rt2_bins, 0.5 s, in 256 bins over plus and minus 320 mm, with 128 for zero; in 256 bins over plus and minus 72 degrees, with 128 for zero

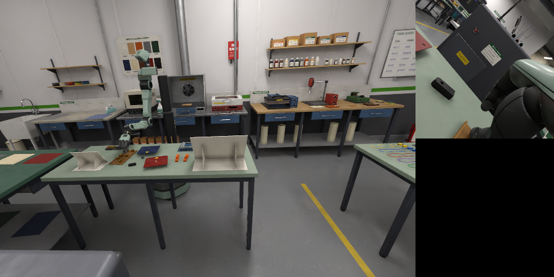R 260 648 87, 18 43 -88, -5 90 43, 18, tips 20 31 148, 20 82 150, 8 53 89, -13 49 79. Base. Camera -248 2131 730, -14 -91 -38, -98 18 -6

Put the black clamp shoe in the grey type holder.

0 111 156 122 102 124 131 217 128 128 128 128 128 128 128 128 128 128 128 128 128 128 128
